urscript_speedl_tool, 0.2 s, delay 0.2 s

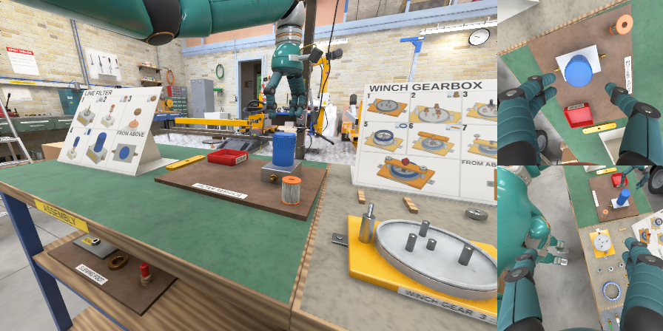R 262 -261 9, -50 78 37, 59 -1 81, 126, tips 0 -75 146, 12 74 147, -12 74 147. L 92 16 505, 0 100 0, -74 0 -67, 74, tips 0 47 146, 12 -44 146, -12 -44 146. Base. Head 46 17. Camera 206, 0 30 95, 100 0 0

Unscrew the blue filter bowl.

speedl(in_tool([0.000, 0.000, 0.000, 0.00, 0.00, 0.00]), a=5) # right
rq_move(0) # right
set_thumb([0.000, 0.000, 0.000]) # right
set_index([0.000, 0.000, 0.000]) # right
set_middle([0.000, 0.000, 0.000]) # right
speedl(in_tool([0.000, 0.000, 0.000, 0.00, 0.00, 0.00]), a=5) # left
rq_move(106) # left
set_thumb([0.000, 0.000, 0.000]) # left
set_index([0.000, 0.000, 0.000]) # left
set_middle([0.000, 0.000, 0.000]) # left
set_base([0.000, 0.000, 0.00])
set_head([0.00, 0.00])
